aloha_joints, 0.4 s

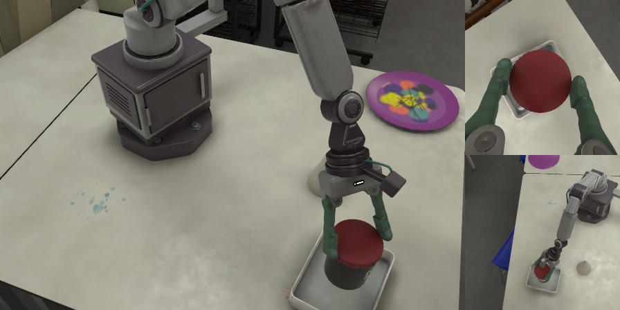R joints -2 49 97 106 -15 -83, 554 -36 155, 49 -23 -84, -42 -91 0, 82. Camera 691 -449 782, -48 47 -74, 70 71 0
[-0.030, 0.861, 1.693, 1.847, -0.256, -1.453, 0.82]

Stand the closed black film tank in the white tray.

[-0.030, 0.935, 1.685, 1.593, -0.246, -1.190, 0.72]
